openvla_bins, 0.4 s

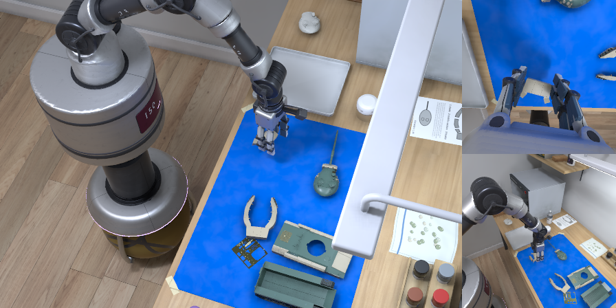R 116 -44 1931, 9 55 83, -53 73 -43, 57. Camera 1657, -8 -55 -83

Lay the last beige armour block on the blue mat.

101 168 125 128 129 131 103
